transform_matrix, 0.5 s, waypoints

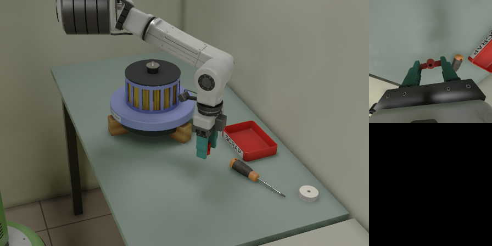R 551 243 121, -1 0 -100, 24 97 0, 50. Base. Camera 760 -981 998, -18 82 -54, 97 24 3
matrix: -0.970 0.241 -0.005 0.551 0.241 0.970 0.001 0.243 0.005 0.000 -1.000 0.121; gripper: 0.050
base: 0.000 0.000 0.000

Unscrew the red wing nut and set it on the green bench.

matrix: -0.909 0.418 0.003 0.580 0.418 0.909 -0.001 0.211 -0.004 0.000 -1.000 0.031; gripper: 0.038
